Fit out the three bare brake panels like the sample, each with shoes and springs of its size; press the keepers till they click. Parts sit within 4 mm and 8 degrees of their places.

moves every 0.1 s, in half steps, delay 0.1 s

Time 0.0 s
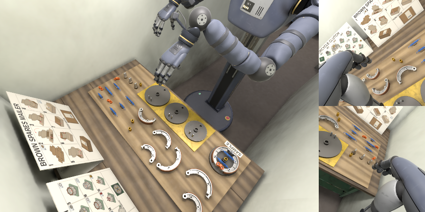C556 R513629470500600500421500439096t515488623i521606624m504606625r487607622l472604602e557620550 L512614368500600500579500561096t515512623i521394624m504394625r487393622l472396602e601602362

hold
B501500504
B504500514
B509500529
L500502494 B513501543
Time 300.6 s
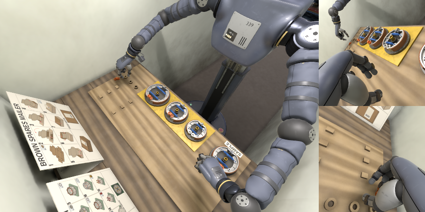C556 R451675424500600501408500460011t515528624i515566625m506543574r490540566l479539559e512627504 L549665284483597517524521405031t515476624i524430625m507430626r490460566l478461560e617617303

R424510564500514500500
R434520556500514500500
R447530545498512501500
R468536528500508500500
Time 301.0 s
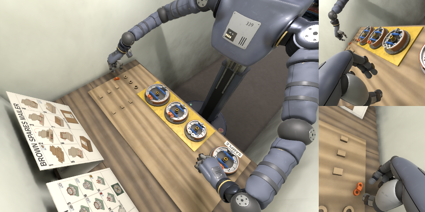C556 R435679437500600500405500470011t515528624i515566625m506543574r490540566l478539559e510624507 L549665284483597517524521405031t515476624i524430625m507430626r490460566l478461560e617617303

R487534511
R497522503501502502500
R500508500
hold
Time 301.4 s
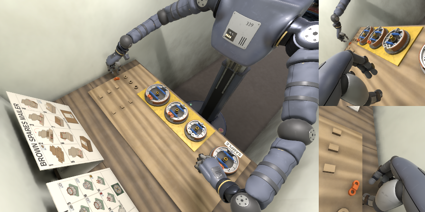C556 R432684440500600500404500472011t515528624i515566625m506543574r490540566l479539559e511626505 L549665284483597517524521405031t515476624i524430625m507430626r490460566l478461560e617617303

hold
R503510490t500491500i500508500
R505522481t500486500i500514500
R505528479
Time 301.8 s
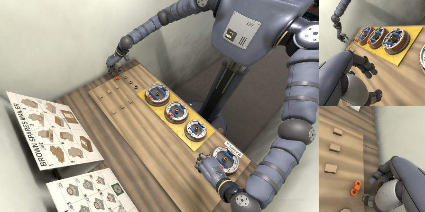C556 R433686438500600500404500473017t515524624i515569626m506543574r490540566l479539559e511627504 L549665284483597517524521405031t515476624i524430625m507430626r490460566l478461560e617617303

R504526483
R503524490
R502522495
R501520497
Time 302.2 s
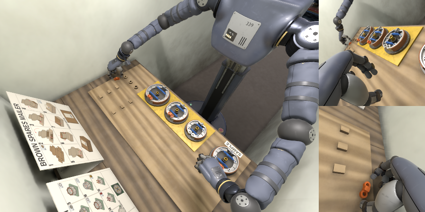C556 R433692435500600500404500472032t515515624i515579625m506543574r490540566l479539559e512631500 L549665284483597517524521405031t515476624i524430625m507430626r490460566l478461560e617617303

R501516497
R499508498
R500504500
Ri500501500
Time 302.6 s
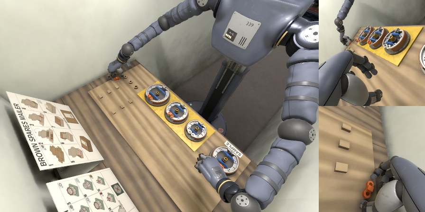C556 R433694435500600500404500473032t515514624i515579625m506543574r490540566l478539559e512632499 L549665284483597517524521405031t515476624i524430625m507430626r490460566l478461560e617617303

R500502500499498498500
hold
R500504500500500500500
hold
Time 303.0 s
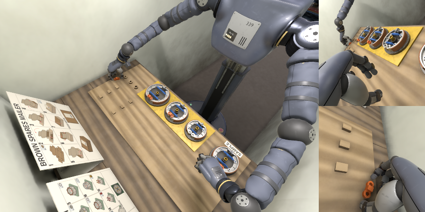C556 R433694435500600500404500472032t515514624i515579625m506543574r490540566l479539559e512632499 L549665284483597517524521405031t515476624i524430625m507430626r490460566l478461560e617617303

hold
Rt500504500i500496500
Rt500505500i500495500
hold
Rt500505500i500495500
Ri500495500
R501504502t501505500i500495500
Ri501495500
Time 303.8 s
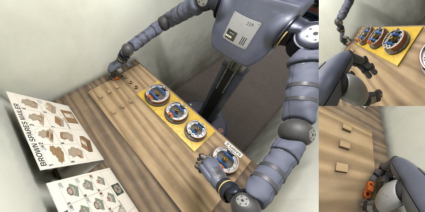C556 R433694435500600500404500472026t514518624i515575626m506543574r490540566l479539559e512632499 L549665284483597517524521405031t515476624i524430625m507430626r490460566l478461560e617617303

Rt500505500i500494500
Rt500505500i500494500
Rt500505500i500494500
Rt500502499i500496499
Rt501506499i501492498m500500499r500500499l500500499
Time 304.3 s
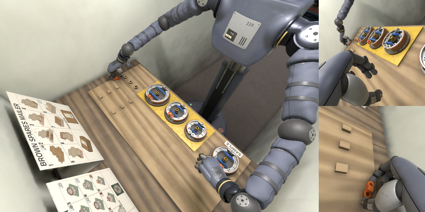C556 R433694435499600500404499472022t515521625i515573626m506543574r490540566l478539559e512632499 L549665284483597517524521405031t515476624i524430625m507430626r490460566l478461560e617617303

R503502501t501509498i501489497m500500497r500500497l501500497
R503484501501498497500
R504460499500494500500t501507499i501492499m500500497r500500497
R513434489500482500500t500504499i501496499m500500497r500500497l500500498e483460528
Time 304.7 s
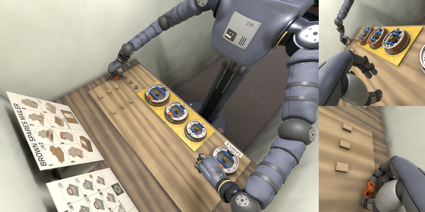C556 R434693435501600500404500472020t515522624i515571625m506543572r490540563l479540557e512632500 L549665284483597517524521405031t515476624i524430625m507430626r490460566l478461560e617617303

R529424476500472500500i501496500m500500497l500500498e480450531
R548434458500464500500m500500497r500501498l500501498
R567456441499462498500t500506499i500495499
R579478432499462498500i500493499m500501499
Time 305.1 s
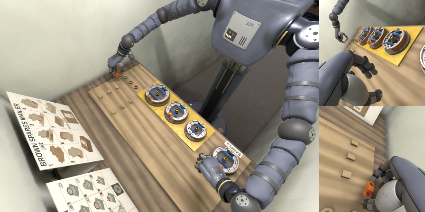C556 R439679429500600500411500454021t515521624i515571626m506543568r490540561l479540555e509623505 L549664284483597517524521405031t515476624i524430625m507430626r490460566l478461560e617616303

R580490430500462500500t500507499m500501499r499501499l500500499
R582496429500462500500t500506499m500501498r499501498
R582498429499462498500t500504500i501495499m500500499r500501499
R582500429499462498500m500500501l500500501
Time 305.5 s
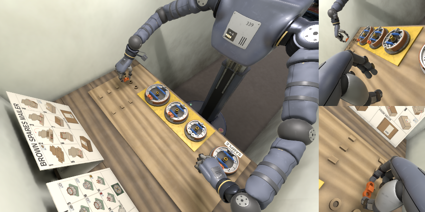C556 R456676414500600500427500431021t515522624i515571626m506544566r490541559l478541554e508624504 L549665284483597517524521405031t515476624i524430625m507430626r490460566l478461560e617616303

R580500430500462500500r500500501
R580500430500462500500t500505499i500496499
R582498429499462498500
R582500429499462498500
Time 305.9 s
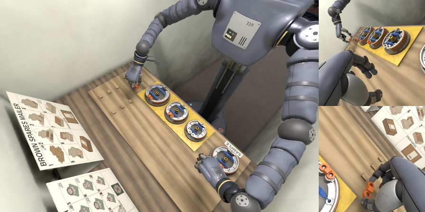C556 R473676399500600501450500413022t515521625i515570625m506544567r490542560l478541554e507629497 L549665284483597517524521405031t515476624i524430625m507430626r490460566l478461560e617616303

R582500429499462498500
R580500430498462501500
R580498430498462501500
R582498429499462498500
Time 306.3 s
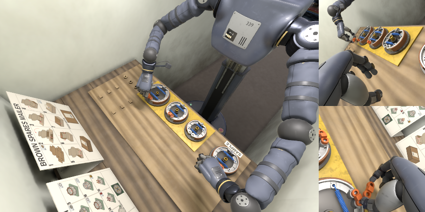C556 R491676383500600500476500403022t515521624i515571625m506544567r490542560l478541554e506635485 L549665284483597517524521405031t515476624i524430625m507430626r490460566l478461560e617616303

R582500429499462498500
R582500429500462500500
R581500432500462500500
R580498430500462500500
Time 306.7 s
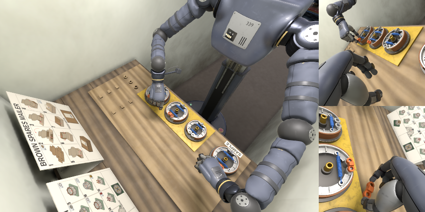C556 R508676367500600500505500400022t515521624i515571625m506544567r490542560l478541554e506639470 L549665284483597517524521405031t515476624i524430625m507430626r490460566l478461560e617616303

R582498429499462498500
R582498429499462498500
R582500429500462500500
R580500430498462501500
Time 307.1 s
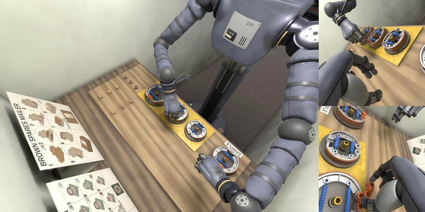C556 R526675352501600501533500406022t515521624i515571625m506544567r490542560l478541554e507641451 L549665284483597517524521405031t515476624i524430625m507430626r490460566l478461560e617616303

R579500432497464499500
R573504439499468498500t500506499i501494499
R561510448500472500500t500507499i501493499l501500499
R541520467498480501500t500508499m500500499r500500499
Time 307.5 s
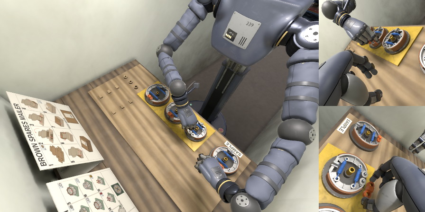C556 R542676337501600501557500418021t515521624i515571625m506544567r490542560l478541554e512640432 L549665284483597517524521405031t515476624i524430625m507430626r490460566l478461560e617616303

R519526484498488501500t500509499i501492499m500500498r500501498l500501498
R506520498t500507499m500500497
Rt500504499i501495499m500500499
R498502501m500500501r500500501l501499501
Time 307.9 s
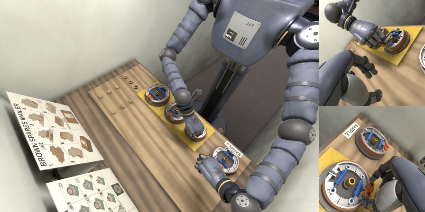C556 R548680332500600500566500425021t515522624i515571626m506544565r490542558l478541553e516639425 L549665284483597517524521405031t515476624i524430625m507430626r490460566l478461560e617616303

Rm500500502
R500500500499500498500m500500502r500499502l501499502
R500496500497496497500
R498496501497492497500
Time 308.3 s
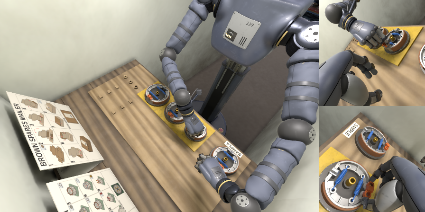C556 R548681332501600500566500425021t514521624i515571625m506544567r490542559l479540554e516639426 L549665284483597517524521405031t515476624i524430625m507430626r490460566l478461560e617616303

hold
R500502500
R500506500
R501510502
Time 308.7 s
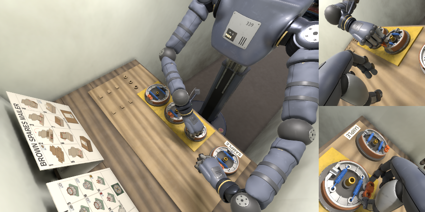C556 R548680332502600498568498427021t514521624i515571625m506544567r490541560l479540555e516639426 L549665284483597517524521405031t515476624i524430625m507430626r490460566l478461560e617616303

R501510502
R500510500
hold
hold
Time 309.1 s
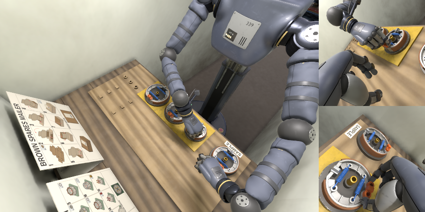C556 R548682332502600499568498427021t514521624i515571625m506544567r490541560l479540555e516640426 L549665284483597517524521405031t515476624i524430625m507430626r490460566l478461560e617616303

hold
Rt500502500i500498500
Rt500501500i500501500
Rt500498500i500502500
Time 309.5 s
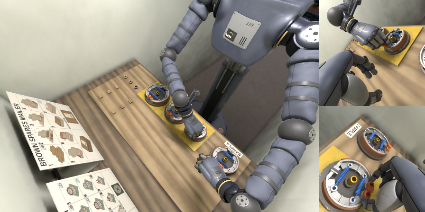C556 R548683332502600499568498427022t514521624i515571625m506544567r490541560l479540555e516640426 L549665284483597517524521405031t515476624i524430625m507430626r490460566l478461560e617616303

Rt500497500i500503500
Rt500496500i500504500
Ri500504500m500500501r500500501
Ri500503500m500499504r500500502l500500502
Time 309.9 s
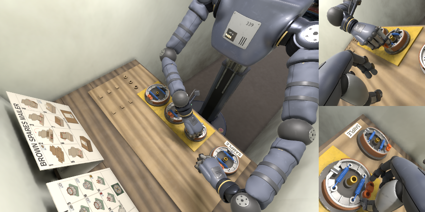C556 R548683332502600499568498427026t514518624i515574625m506544567r490541560l479540555e516640426 L549665284483597517524521405031t515476624i524430625m507430626r490460566l478461560e617616303

Ri500502500m500499505r500500503l500499504
Rm500500505l500499504
Rm500500503r500500502
Rt501499500m500500502r500500502
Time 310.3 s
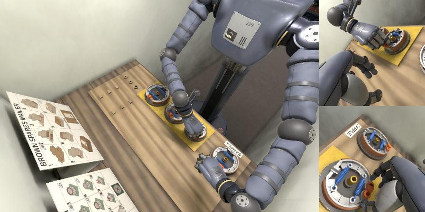C556 R548683332502600499568498427029t514516624i515577625m506543572r490541563l479539558e516640426 L549665284483597517524521405031t515476624i524430625m507430626r490460566l478461560e617616303

hold
R501488502
R501470502r500499501l500500501
R496456500
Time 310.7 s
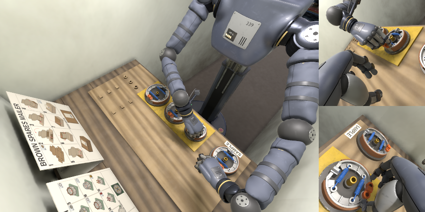C556 R548681332502600498568498427030t515516624i515577625m506543574r490541565l478539559e516640426 L549665284483597517524521405031t515476624i524430625m507430626r490460566l478461560e617616303

R491458499r500499501
R491468499
hold
hold
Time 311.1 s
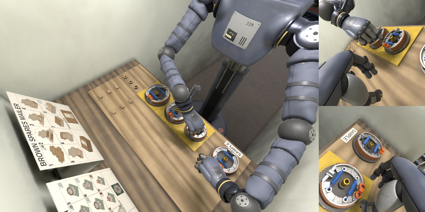C556 R546673332502600498568498427030t515516624i515577625m506543574r490540566l478539560e513637425 L549665284483597517524521405031t515476624i524430625m507430626r490460566l478461560e617616303

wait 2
Ri500501500
Rt516508501i500511500m500500506r500500501
Rt540527494i503534494m498510531r499500517l501499506
Rt552549478i506549484m497553551r496527548l497508530
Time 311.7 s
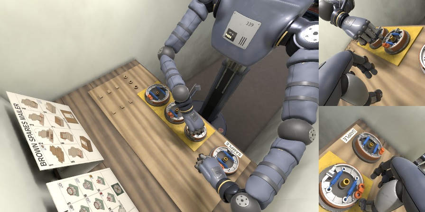C556 R546673332502600499568498427029t523519625i515584626m506543577r490540567l478539560e513637425 L549665284483597517524521405031t515476624i524430625m507430626r490460566l478461560e617616303

Rt538564461i508546479m498597530r492578547l488543544
Rt502566454i509533478m500599497r493598517l478576524
Rr496576488l482574497
Rt489520485i503505496m501514490l492539487
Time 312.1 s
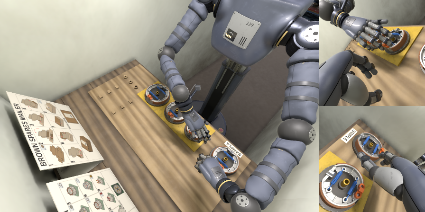C556 R546673332502600499568498427034t568591583i524637603m504642613r483622614l462594604e513637425 L549665284483597517524521405031t515476624i524430625m507430626r490460566l478461560e617616303

Rt496501500i498493507m500493505r500509493l499513490
Rt498486510i491462525m499458519r501482511l501496503
Rt489472513i491431527m500414502r504430513l507462513
Rt477459508i495423516m502408466r507404480l516427495
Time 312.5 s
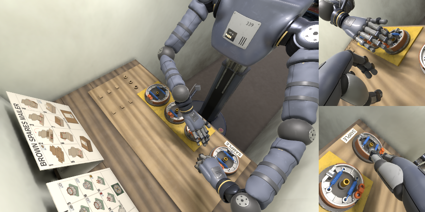C556 R546673332502600499568498427012t557595582i520620617m504624621r483629610l459615593e513637425 L549665284483597517524521405031t515476624i524430625m507430626r490460566l478461560e617616303

Rt469456496i499442502m503439450r506424454l517430468
Rt475468495i501471496m502479462r504468452l507459460
Rt485484494i500490498l504489474
Rt495495498i500495499m500499496r500500492l504500492
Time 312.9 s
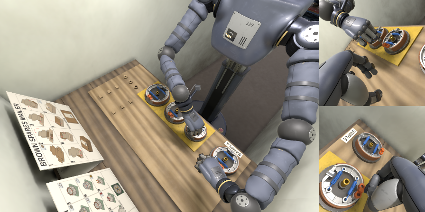C556 R546673332502600499568498427000t526548583i517552626m506544576r490540571l476538567e513637425 L549665284483597517524521405031t515476624i524430625m507430626r490460566l478461560e617616303

R500500500500502500500t498498499i500498499l501500495
R500500500500510500500t498498499i500497499l501501496
R500500500500518500500
R501502502498530501500i500499500
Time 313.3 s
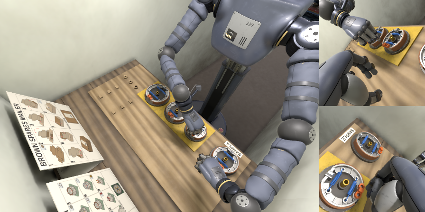C556 R546673332502600499565498424000t522545581i517548625m506543574r490540567l477538560e514637425 L549665284483597517524521405031t515476624i524430625m507430626r490460566l478461560e617616303

R501502502498542501500
R501504502499548498500
R500504500499548498500
R502504499498550501500
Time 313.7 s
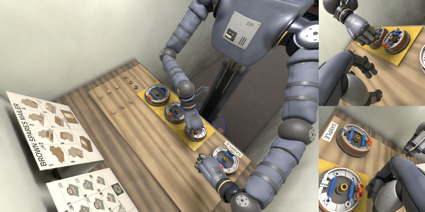C556 R546674332502600497538497408000t521544581i517548625m506543574r490540567l477539560e516642430 L549665284483597517524521405031t515476624i524430625m507430626r490460566l478461560e617616303

R502504499499550503500
R500504500500546500500
R500504500500538500500
R500506500500528500500
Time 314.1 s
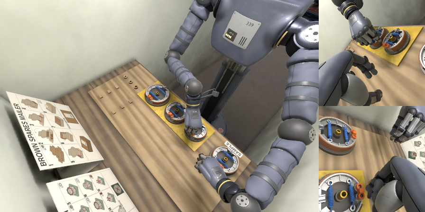C556 R546675332501600496504496400000t521544581i517548625m506543574r490540567l477539560e523647432 L549665284483597517524521405031t515476624i524430625m507430626r490460566l478461560e617616303

R500510500500518500500
hold
hold
R500500500
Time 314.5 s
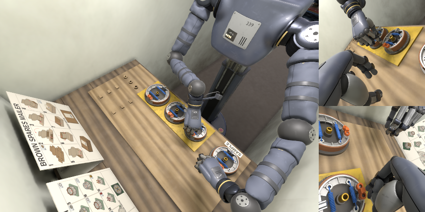C556 R546676332500600496493496400000t521544581i517548625m506543574r490540567l477539560e527649433 L549665284483597517524521405031t515476624i524430625m507430626r490460566l478461560e617616303

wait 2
R501504502
R501506502501500502500
R500508504
R501506502
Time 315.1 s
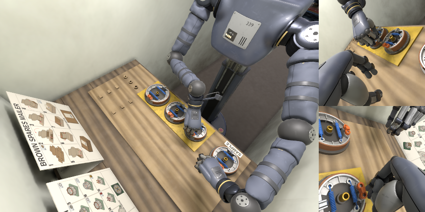C556 R546677332499600497493497400000t521544581i517548625m506543574r490540567l477539560e527649433 L549665284483597517524521405031t515476624i524430625m507430626r490460566l478461560e617616303

R501510502
R501514502
R497518503
R495522504
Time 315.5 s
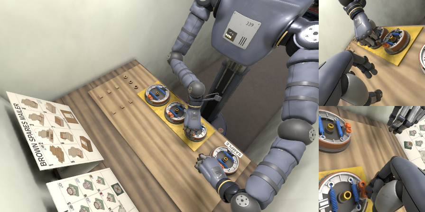C556 R546679332499600496493496400000t521544581i517547624m506543574r490540567l477539560e527650433 L549665284483597517524521405031t515476624i524430625m507430626r490460566l478461560e617616303

R495530509
R494538511i500502501
R494544513i499503501
R493546514
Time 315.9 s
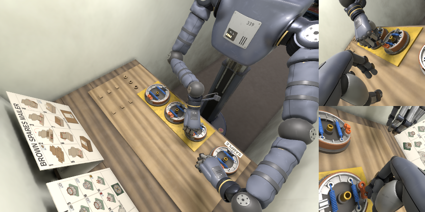C556 R546679332500600494494494400000t521544581i518546624m506543574r490540567l477539560e527650435 L550664285483597517524521405031t515476624i524430625m507430626r490460566l478461560e617616303

hold
R494544511i499504501
R495530509
R497516503
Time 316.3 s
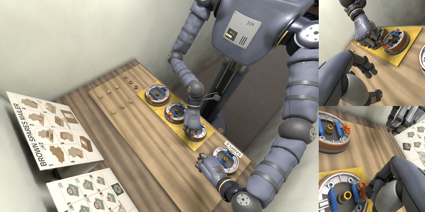C556 R546679332500600493494493400000t521544580i518546624m506543574r490540567l477539560e527650435 L550664285483597517524521405031t515476624i524430625m507430626r490460566l478461560e617616303

R498502501
R503492501
R509484507
R518482512
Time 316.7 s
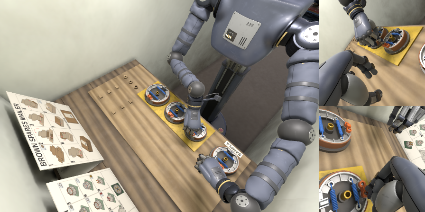C556 R547679332500600497493497400000t521544580i517547624m506543574r490540567l477539560e528650434 L549665284483597517524521405031t515476624i524430625m507430626r490460566l478461560e617617303

R528492523i500502501
R536500531
R529510525
R516516513i499500500
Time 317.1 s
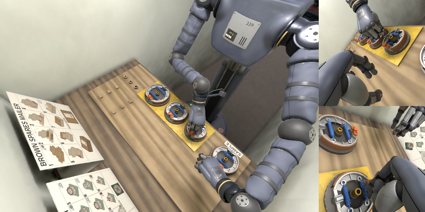C556 R553677338499600497493497400000t521544581i517548625m506543574r490540567l477539560e529652436 L549665284483597517524521405031t515476624i524430625m507430626r490460566l478461560e617616303

R507514506i500499500
hold
hold
hold
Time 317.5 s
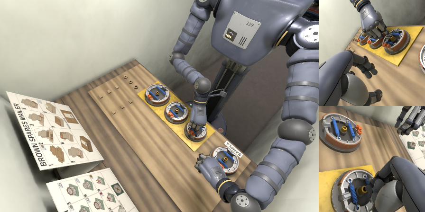C556 R554679339499600497493497400000t521544581i517547624m506543574r490540567l477539560e531653438 L549665284483597517524521405031t515476624i524430625m507430626r490460566l478461560e617616303

R498502501
R498504501
R499508503
R499510503
R498510501
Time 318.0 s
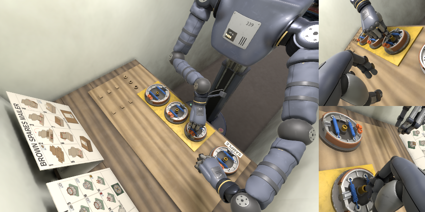C556 R554681339499600497493497400000t521544581i517547624m506543574r490540567l477539560e531653438 L549665284483597517524521405031t515476624i524430625m507430626r490460566l478461560e617616303

R498508501
R497512503
R497516503
R496518506
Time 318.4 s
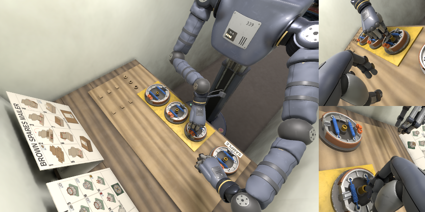C556 R554681339500600496493496400000t521544581i518546624m506543574r490540567l477539560e531653439 L549665284483597517524521405031t515476624i524430625m507430626r490460566l478461560e617616303

R497522508502502499500i499502501
R497526508
R495528509i499504501
R495532509
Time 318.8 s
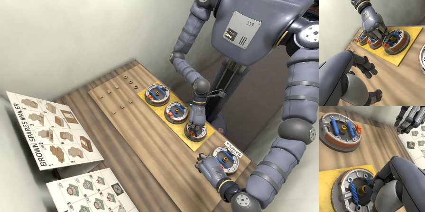C556 R554681339500600494493494400000t521544580i518544623m506543574r490540567l477539560e531653440 L549664284483597517524521405031t515476624i524430625m507430626r490460566l478461560e617616303

R495534509i499504501
R497536510i498508503
R497538510
Ri498509503
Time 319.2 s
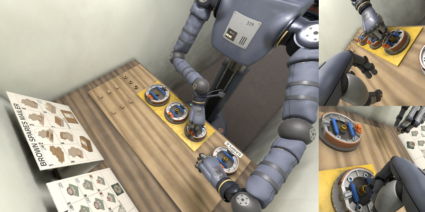C556 R554682339500600494493494400000t521544580i518545624m506543574r490540567l477539560e531654440 L550664285483597517524521405031t515476624i524430625m507430626r490460566l478461560e617616303

Ri499506502
R495534509i499506502
Ri499506502
hold
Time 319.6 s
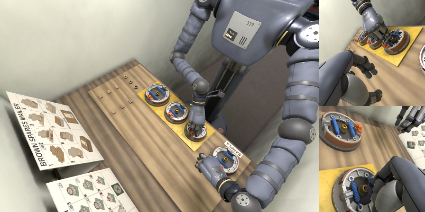C556 R554682339500600494493494400000t521544581i517546624m506543574r490540567l477539560e531654441 L550664285483597517524521405031t515476624i524430625m507430626r490460566l478461560e617616303

Ri498507502
R495530509
R494522507i498508502
R494510502
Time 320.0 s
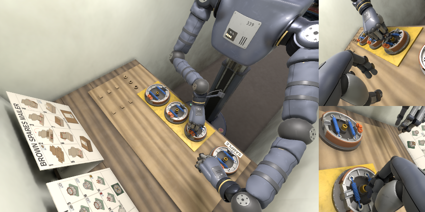C556 R554683339500600494493494400000t521544581i517547624m506543574r490540567l477539560e531654441 L550664285483597517524521405031t515476624i524430625m507430626r490460566l478461560e617616303

R496502500
R496496500
R499492498i498507502
R504490499i499502501
